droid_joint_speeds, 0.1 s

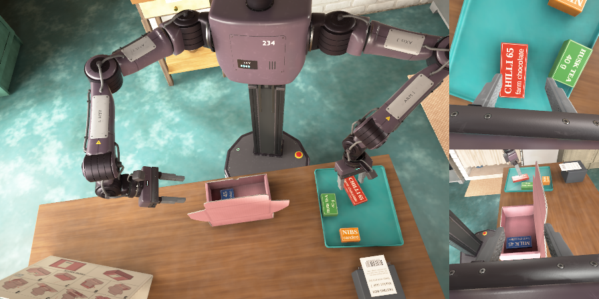R joints 99 46 -108 67 -71 68 13, 540 -192 301, -23 82 -53, 96 27 0, 59. L joints 90 82 -122 125 -56 -31 -28, 365 346 79, 24 11 -97, 45 -89 0, 66. Torso joints 850. Base. Camera 854 113 1207, -45 -19 -88, -16 98 -12

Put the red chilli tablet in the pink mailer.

[0.00, -0.01, -0.02, -0.02, 0.00, 0.01, -0.01, 0.46, -0.20, -0.05, -0.09, -0.23, 0.36, -0.01, -0.22, 0.40, 0.000, 0.000, 0.000, 0.00]
